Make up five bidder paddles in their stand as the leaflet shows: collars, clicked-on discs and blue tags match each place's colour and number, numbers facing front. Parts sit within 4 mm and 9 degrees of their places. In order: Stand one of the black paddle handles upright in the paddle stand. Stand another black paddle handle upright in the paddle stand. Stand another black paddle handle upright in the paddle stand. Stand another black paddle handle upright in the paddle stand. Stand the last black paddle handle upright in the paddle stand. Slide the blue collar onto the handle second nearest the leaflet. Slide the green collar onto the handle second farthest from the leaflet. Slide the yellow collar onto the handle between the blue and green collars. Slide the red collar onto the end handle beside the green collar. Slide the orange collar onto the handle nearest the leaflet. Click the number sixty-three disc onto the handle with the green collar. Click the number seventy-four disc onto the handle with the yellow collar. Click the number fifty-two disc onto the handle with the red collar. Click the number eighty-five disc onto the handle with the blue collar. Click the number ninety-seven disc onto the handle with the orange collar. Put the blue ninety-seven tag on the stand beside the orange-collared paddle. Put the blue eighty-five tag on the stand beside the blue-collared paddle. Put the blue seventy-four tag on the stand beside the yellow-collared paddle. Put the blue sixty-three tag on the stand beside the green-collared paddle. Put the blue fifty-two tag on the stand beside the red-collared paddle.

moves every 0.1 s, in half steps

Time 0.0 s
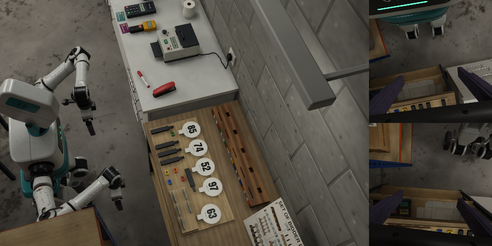C561 R436950390500600500476500597128e382881338 L397929478500600500476500597128e381885547

hold
B500500504
B500500515
B500500529
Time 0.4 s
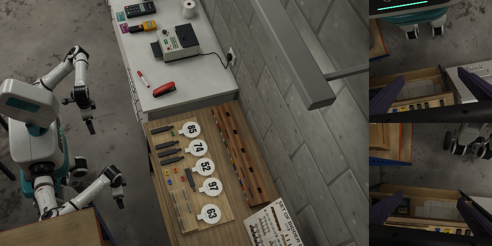C561 R438950392500600500474500597128e384881339 L396929479500600500474500597128e379885548

R500500502 B500500543
R501500504 B500500554
L498500502 B500500563
B500500569
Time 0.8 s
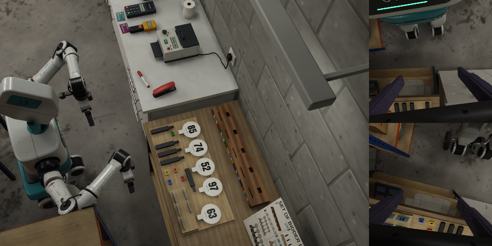C561 R447950414500600500457500590128e401881350 L390929492500600500457500590128e363885556

B500500572
B500500572
B500500568
B500500561
